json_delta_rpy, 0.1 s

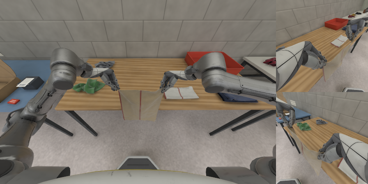R 478 -135 246, -24 39 -89, 91 42 -6, 0, tips 17 44 135, 25 54 136, 9 52 136, -11 51 132. L 475 120 263, -24 -40 -88, -91 41 6, 0, tips 18 -50 134, 27 -58 137, 5 -43 131, -11 -51 131. Base. Head 0 49. Camera 134 -1 621, 66 0 -75, 0 -100 0

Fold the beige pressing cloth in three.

{"right": {"position": {"x": -0.1, "y": 0.6, "z": -12.4}, "rotation": {"roll": -0.3, "pitch": 0.1, "yaw": 0.0}}, "left": {"position": {"x": 0.0, "y": 0.4, "z": -12.3}, "rotation": {"roll": 0.3, "pitch": 0.0, "yaw": 0.0}}}
